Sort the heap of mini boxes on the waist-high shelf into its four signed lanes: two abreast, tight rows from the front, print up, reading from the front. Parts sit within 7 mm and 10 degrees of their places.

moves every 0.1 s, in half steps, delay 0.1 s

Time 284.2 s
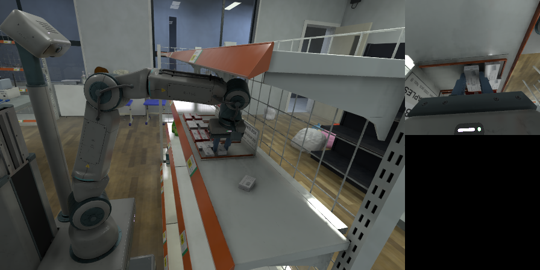C522 R520577405493592537402501479030e437526385

R499508501
R494506497
R489504494
R485502495
R483502497
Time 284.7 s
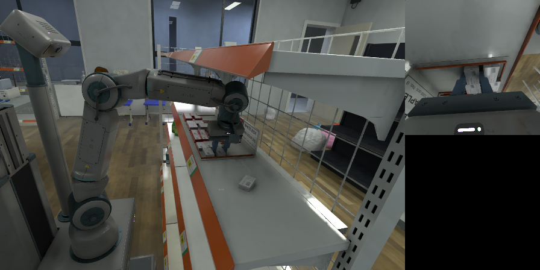C522 R519579405493592538402501479030e435526384

hold
hold
hold
hold
R500500500500500500510
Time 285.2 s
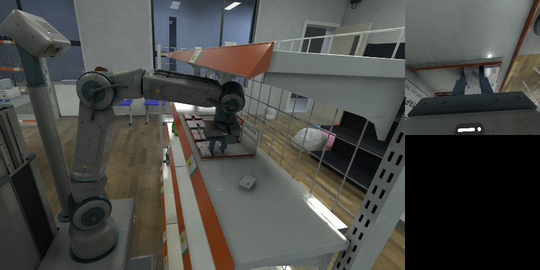C522 R517579405493592537402501479030e433525383

R500500500500500500506
hold
hold
hold
hold
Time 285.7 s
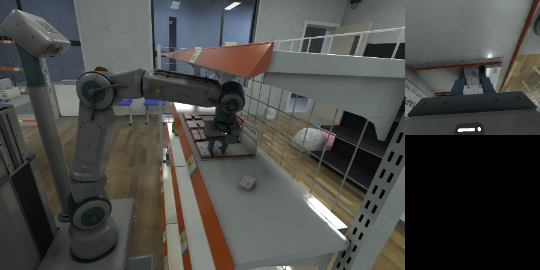C522 R517579405493592537402501479036e433525383

R500486500
R500474497
R505470487
R510476473501504499500
R522484448503512497500
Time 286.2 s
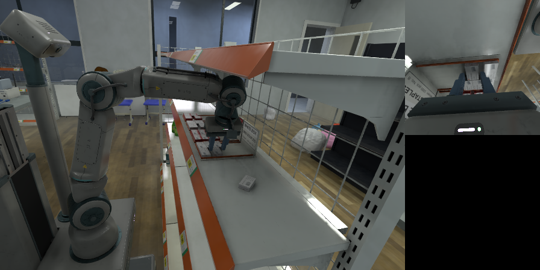C522 R518574402493592538402501480036e434525383

R531492423507522496500
R543498400514538495500
R550498391521554491500
R553498385530564491500
R552496389537568492500
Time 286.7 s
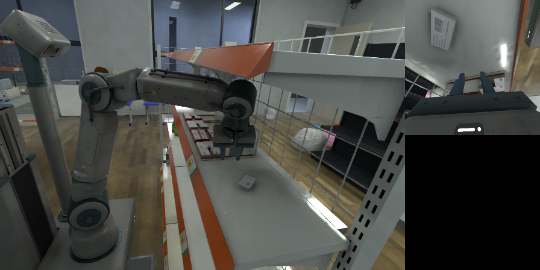C522 R527573381511587548401507511036e437526379

R544496408537562495500
R533494430533548496500
R521496458523530498500
R513500476513518499500
hold
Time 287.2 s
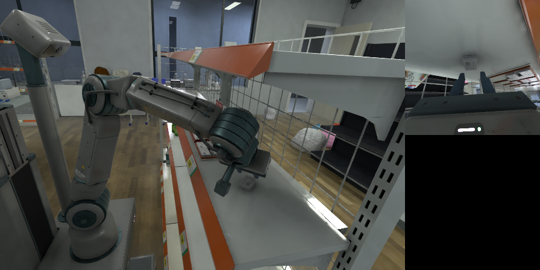C522 R536572362537572559415501552036e440527375

R501500499
hold
hold
R500500500500500500506
hold
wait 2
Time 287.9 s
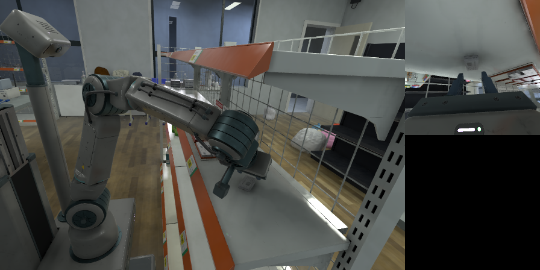C522 R537572361538571559416500554042e441527375

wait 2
R499506501
R499514501
R499524501
R499530501
R500528500
R500518500
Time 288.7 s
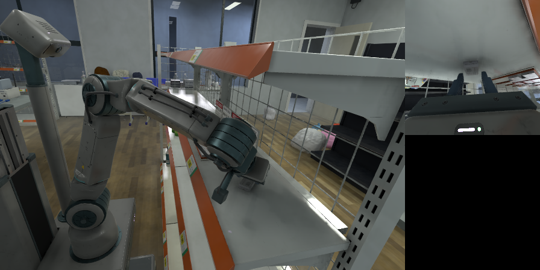C522 R536577362538571559416500554042e441527375

R500510500
hold
hold
hold
R499498499500500500480
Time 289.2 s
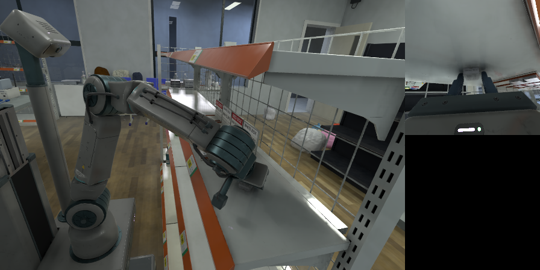C522 R536579362538571559416500554042e441527375

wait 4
R500500500500500500490
hold
hold
R500492500
R500484500499498499500
R498476504495486491500
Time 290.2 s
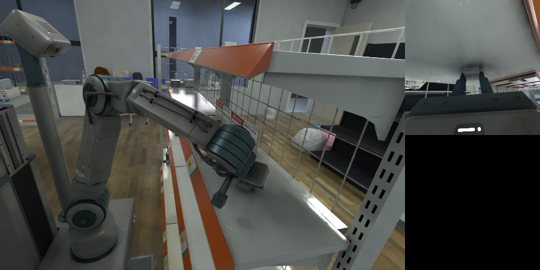C522 R536578361538571559416500554030e441527375

R496472510489472483500
R491478514481452471500
R488488520474436461500
R488496522471424453500
R485496525471416447500e506502506
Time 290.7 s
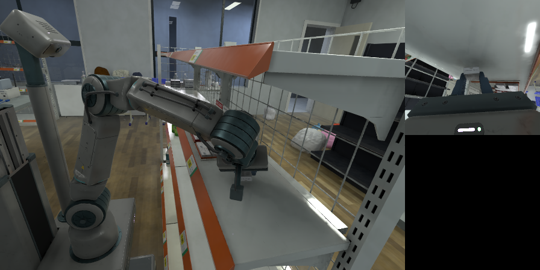C522 R534573365532572561405527517030e440527374

R484494524473414446500
R484494527476412446500
R485492525477412444500
R485494525481412443500
R484494527484412443500
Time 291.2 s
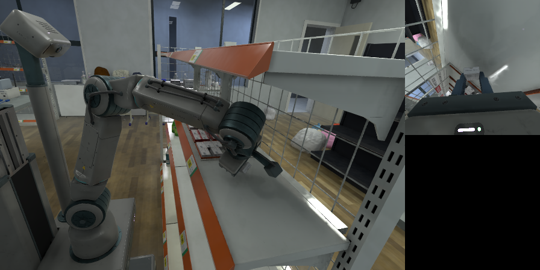C522 R531572371519575564445562444030e442527375

R484496527489412442500
R484498527491412442500
R484498524494412442500
R484498524497412442500
R485498525500412439500
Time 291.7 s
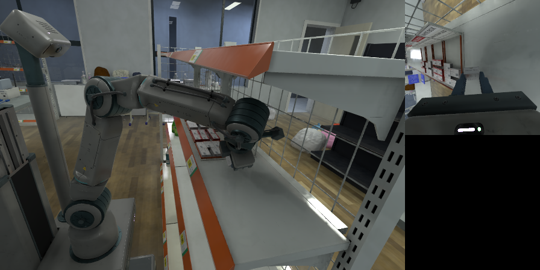C522 R526571379504574567542560431030e443528374

R484500527503412439500
R482504525506414439500
R484506524508416439500
R484506524511418442500
R487506521511430451500
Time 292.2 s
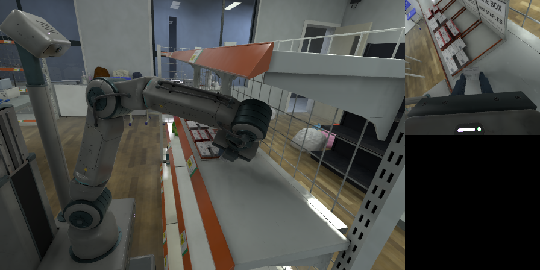C522 R522572384493572569595526483030e444528374

R490506515511444459500
R493504510508464473500
R497502506505480485500
R499500501
hold
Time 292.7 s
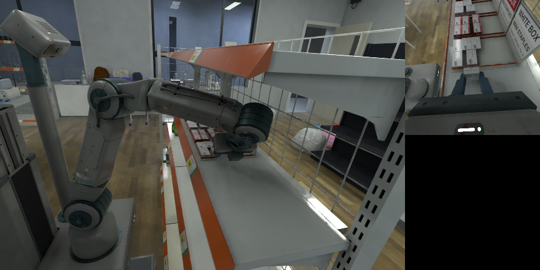C522 R520573387486571569598499520030e445528373

R500500500500500500500
R500500500
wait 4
R500506500
R500512500501500501500
R500514500
R500514500
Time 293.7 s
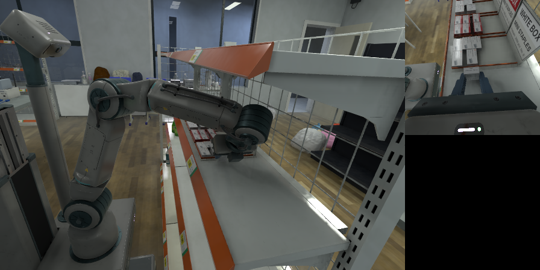C522 R520574388486570570598500521030e445528373

R499510499
R500508500
hold
R500502500
hold
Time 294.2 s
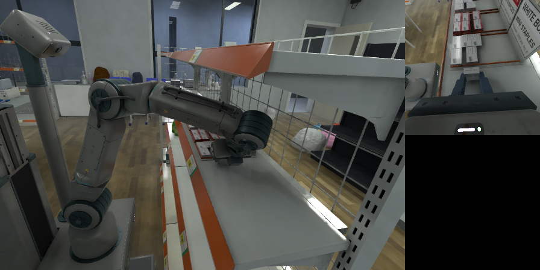C522 R520577387485570570598500521030e445528373

hold
R500500500500500500510
R500500500500500500509
hold
hold
hold
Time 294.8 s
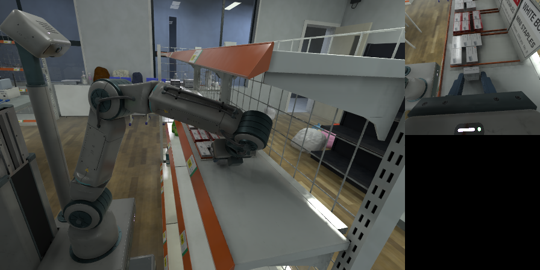C522 R520577387485570570598500521039e445528373

hold
R500500500496500498500
R500502500486500497500
R499504501468500492500
R498508504447500488500
R498512504424500484500
R500514503410500481500
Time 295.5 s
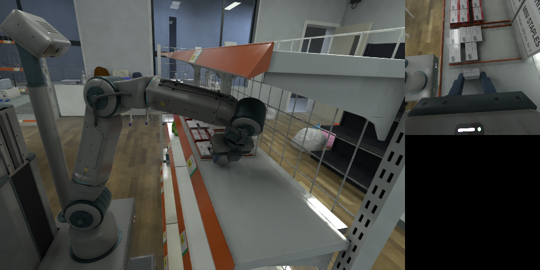C522 R520578388489584553598500520039e441527375

R500510500401500478500
R500502500400500477500
R501494499401498478500
R503488500406500480500
R501486501418500481500
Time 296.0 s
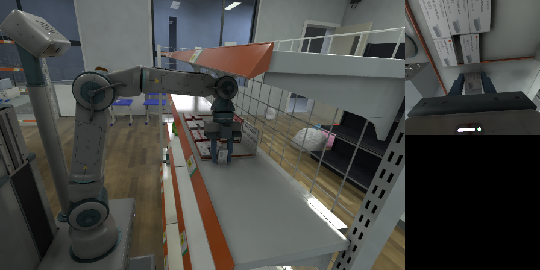C522 R520579388506596474598499521039e431525382

R500488503435500484500
R499494501458500491500
R499498501477500497500
R500498500490500498500
hold
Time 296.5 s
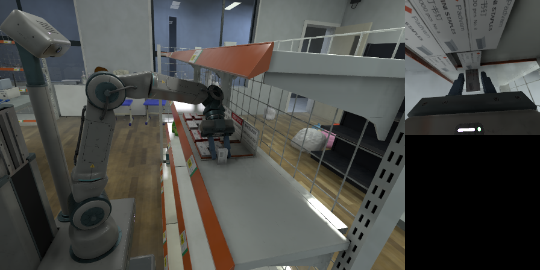C522 R520577389516572432598499521039e433526388

hold
hold
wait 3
R500500497493500498500e498500510
R500500497486500497500
R500500497475500497500
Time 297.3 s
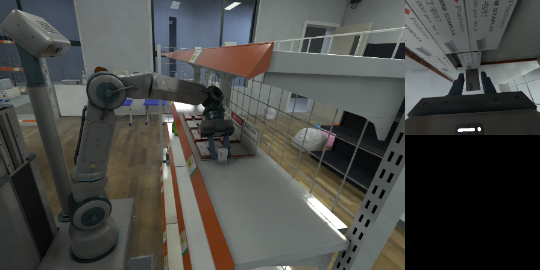C522 R520576388516569430598499521039e433526389

R500498494468502495500
R501498499472500494500
R500498500480500494500
R499498499489500497500
R500500500
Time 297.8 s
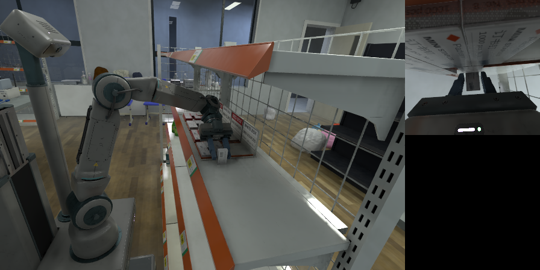C522 R520576388519551416598499521039e436527393

hold
hold
hold
R500500500500500500483
hold
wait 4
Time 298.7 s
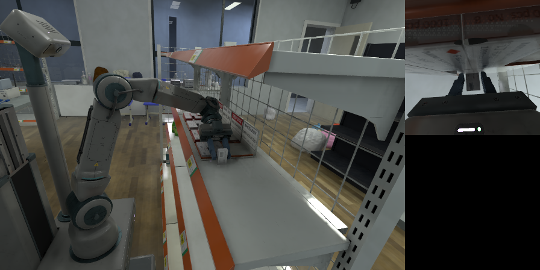C522 R520576388518550415598499521037e436527394

hold
hold
R500492500503500500500
R501484501507498499500
R507480507524494493500
R514478514546488487500
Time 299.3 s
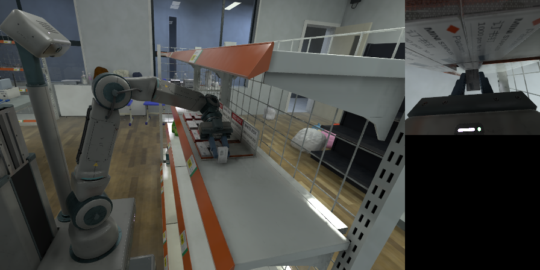C522 R521574388520553417598498522030e435527393

R521476524570480480500
R525476534587476475500
R529484542595472472500
R527494543597472474500
R523504542592476489500
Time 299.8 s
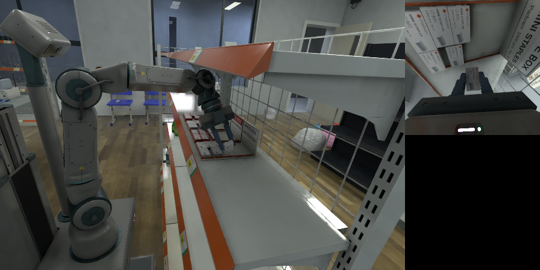C522 R527570397547586481587458525030e418523375

R516508540586480506500
R511512534573484536500
R499510528558484563500
R497510525542480573500
R495512521533482566500e629532559
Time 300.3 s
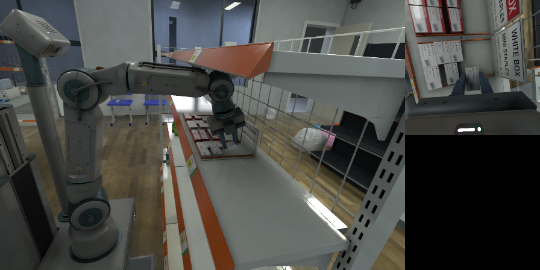C522 R529571404520591535595473515030e426524377

R494510511523488547500
R496508510514492529500
R496502501507496513500
hold
hold
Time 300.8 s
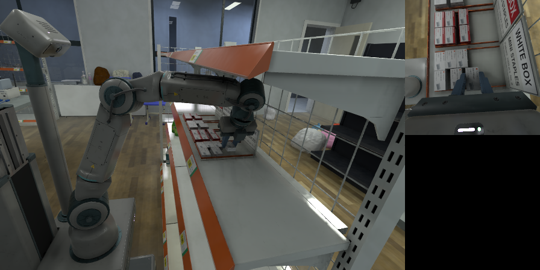C522 R528573407491587549598499520030e446529386

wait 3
R500506503
R500510506499498501500
R498514504
R499516501
R499514501
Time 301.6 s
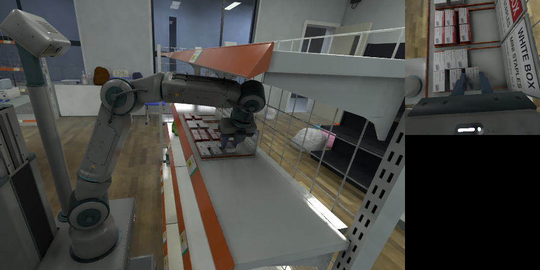C522 R528575407489587548598500521030e446529386

R500508506
R500506506
R500506503
R500508500
R499508499
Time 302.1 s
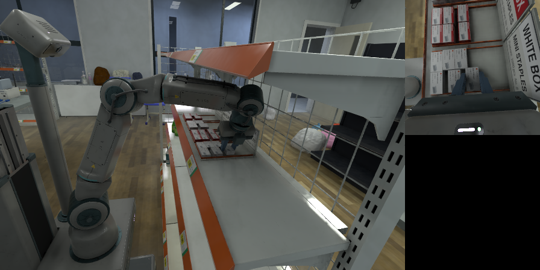C522 R528577408489587548598500521030e446529386

R493506498
R487504495
R485502495
R485502495
hold
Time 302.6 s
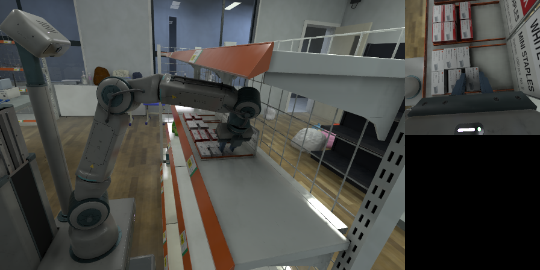C522 R526579408490587548598500521030e444528385

R496500498
hold
hold
R500500500500500500510
R500500500500500500505
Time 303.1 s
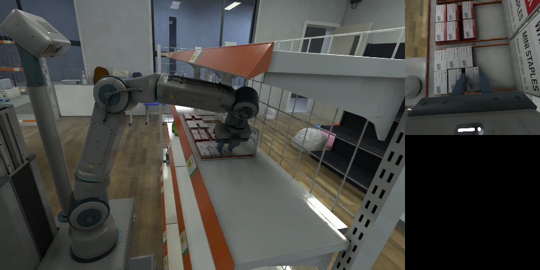C522 R525579407490587548598500521039e443528385

hold
hold
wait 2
R500488500
R500476500500502500500
R494472500497512500500
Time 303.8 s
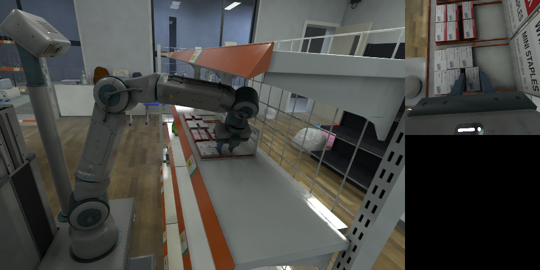C522 R524578407489587548598500521035e443528385

R490476501492526500500
R486486503487548498500
R484492504486566497500
R484496507487582495500
R493498510490592496500
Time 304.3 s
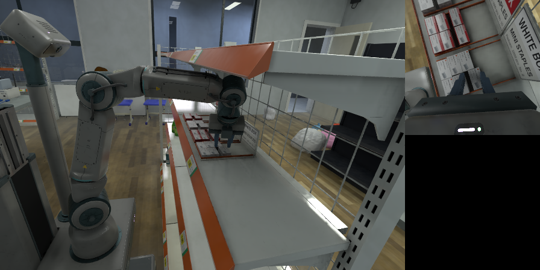C522 R522574408505590543600500490035e431525381

R508498511493596498500
R522498515497598500500
R538500519500596506500
R542500521500590511500
R541506516497572517500
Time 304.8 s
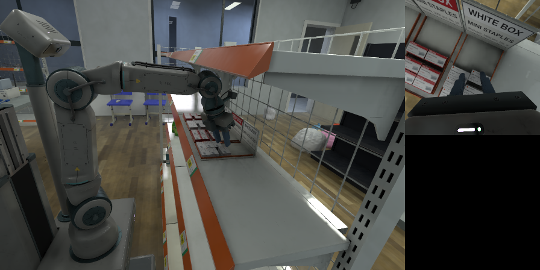C522 R525573411533592521560497420035e421523376

R528510512495554521500
R517508506495532518500
R508504503497516511500
R503500500498506504500
hold
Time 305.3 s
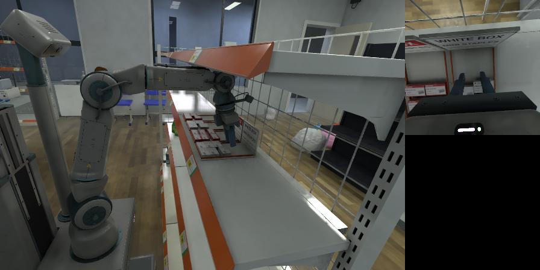C522 R532574414524597505521500402035e433526387

hold
hold
R500500500500500500509
hold
hold
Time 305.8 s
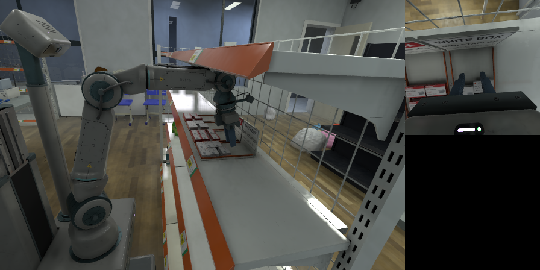C522 R532574414524597505521500402044e433526387

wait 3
R499504499
R497510497
R497520497
R496526498
R486522497
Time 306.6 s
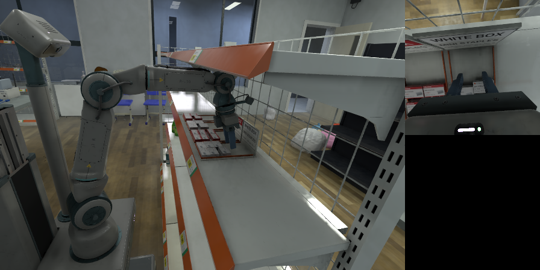C522 R531577414524597505521500402044e432525386

R479510495
R479500495
R486500497
hold
hold
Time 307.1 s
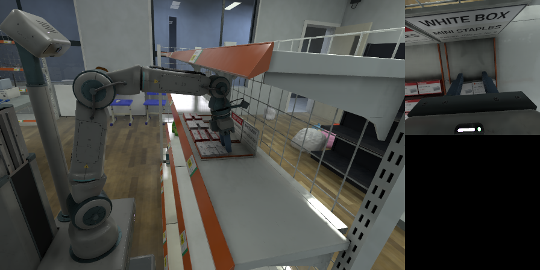C522 R527579413524597505521500402044e429524384

hold
R503486500
R506474503
R508474514502500496500
R511480529502500493500
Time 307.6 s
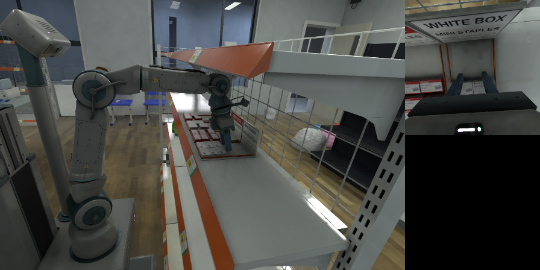C522 R528577413524597505521500402044e430525384

R504484554502500487500
R497488578505500485500
R488494600503500489500
R485498606
R485504597498500507500
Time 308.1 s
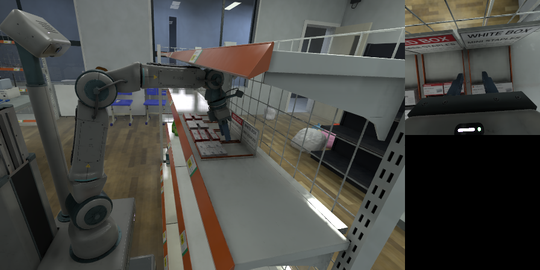C522 R528573431534594507521500402044e430525389

R484504573498500513500
R491506545497500514500e525516543
R492504524498500513500
R496500510
R500500500500500503500
